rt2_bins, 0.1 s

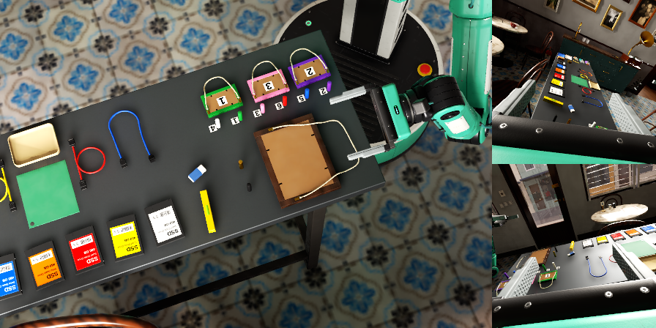R 446 -538 1118, 69 72 -7, 72 -69 -8, 110. L 559 145 1142, 66 -74 -7, -72 -66 21, 110. Camera 1163 303 2649, -28 -19 -94, -44 90 -5

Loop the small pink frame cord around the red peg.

0 128 128 128 128 128 128 0 128 128 128 128 128 128 0
